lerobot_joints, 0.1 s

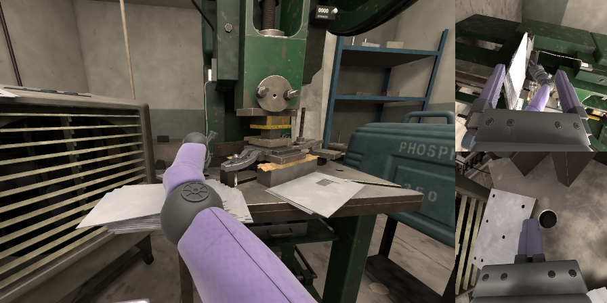R joints 126 0 84 47 -95 -54 -161, 596 -430 32, 54 -55 -63, -83 -47 -30, 0. L joints 101 37 -51 98 -104 46 98, 544 10 83, 62 -76 -21, 13 -17 98, 68. Torso joints 44. Head -52 12. Camera 190 -74 212, 60 -77 -21, -78 -62 1
{"right_j1.pos": 125.9, "right_j2.pos": 0.1, "right_j3.pos": 84.3, "right_j4.pos": 46.5, "right_j5.pos": -94.7, "right_j6.pos": -54.1, "right_j7.pos": -161.0, "right_grip.pos": 0, "left_j1.pos": 100.5, "left_j2.pos": 36.7, "left_j3.pos": -51.3, "left_j4.pos": 98.5, "left_j5.pos": -103.5, "left_j6.pos": 46.1, "left_j7.pos": 98.2, "left_grip.pos": 100, "t1.pos": 44.0, "pan.pos": -51.7, "tilt.pos": 12.0}

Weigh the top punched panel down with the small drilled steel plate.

{"right_j1.pos": 127.4, "right_j2.pos": -2.7, "right_j3.pos": 84.9, "right_j4.pos": 49.1, "right_j5.pos": -94.0, "right_j6.pos": -53.6, "right_j7.pos": -154.5, "right_grip.pos": 0, "left_j1.pos": 100.8, "left_j2.pos": 36.7, "left_j3.pos": -51.2, "left_j4.pos": 98.4, "left_j5.pos": -103.4, "left_j6.pos": 46.3, "left_j7.pos": 98.2, "left_grip.pos": 100, "t1.pos": 42.5, "pan.pos": -51.6, "tilt.pos": 12.1}
